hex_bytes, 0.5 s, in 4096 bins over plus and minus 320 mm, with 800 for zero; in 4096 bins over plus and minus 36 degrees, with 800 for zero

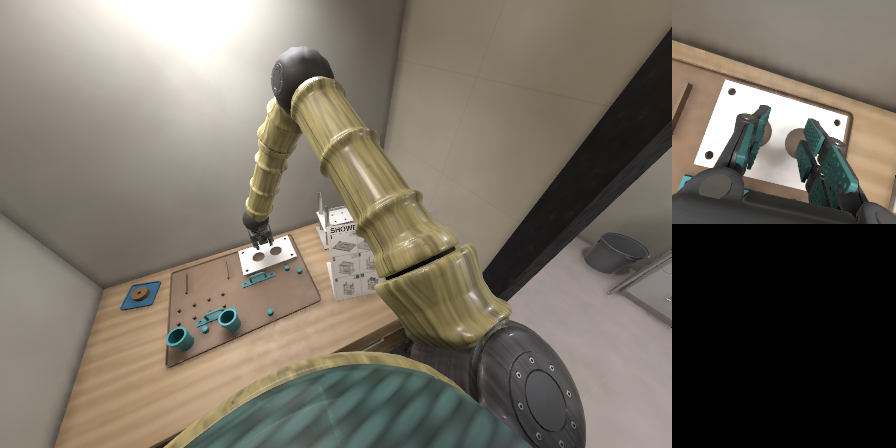R -319 727 662, -18 91 37, 90 0 44, 45. Base. Head -36 43. Camera 828, 0 68 73, 100 0 0

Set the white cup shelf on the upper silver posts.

7A18018CD7FB7F68009A3800800800800800
